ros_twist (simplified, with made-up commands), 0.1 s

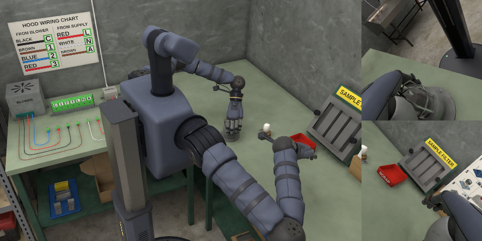R 455 -264 1022, 19 4 -98, 96 20 19, 96, tips 15 -12 123, 21 106 124, 4 106 125, -13 107 122, -28 104 102. L 487 173 905, -1 0 -100, 67 74 0, 61, tips 14 -11 125, 21 -88 125, 4 -87 125, -12 -80 122, -27 -82 109. Base. Camera -384 -891 1911, 40 71 -57, 86 -51 -3

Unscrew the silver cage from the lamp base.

right_twist: {linear: {x: 0.000, y: 0.000, z: 0.000}, angular: {x: 0.00, y: 0.00, z: 0.00}}
right_gripper: {position: 0.096}
right_thumb: {thumb_x: 0.000, thumb_y: 0.000, thumb_z: 0.000}
right_index: {index_x: 0.000, index_y: 0.000, index_z: 0.000}
right_middle: {middle_x: 0.000, middle_y: 0.000, middle_z: 0.000}
right_ring: {ring_x: 0.000, ring_y: 0.000, ring_z: 0.000}
right_little: {little_x: 0.000, little_y: 0.000, little_z: 0.000}
left_twist: {linear: {x: -0.001, y: 0.006, z: -0.008}, angular: {x: -0.01, y: 0.01, z: 2.07}}
left_gripper: {position: 0.046}
left_thumb: {thumb_x: 0.000, thumb_y: 0.000, thumb_z: 0.000}
left_index: {index_x: 0.000, index_y: 0.000, index_z: 0.000}
left_middle: {middle_x: 0.000, middle_y: 0.000, middle_z: 0.000}
left_ring: {ring_x: 0.000, ring_y: 0.000, ring_z: 0.000}
left_little: {little_x: 0.000, little_y: 0.000, little_z: 0.000}
cmd_vel: {linear: {x: 0.000, y: 0.000}, angular: {z: 0.00}}
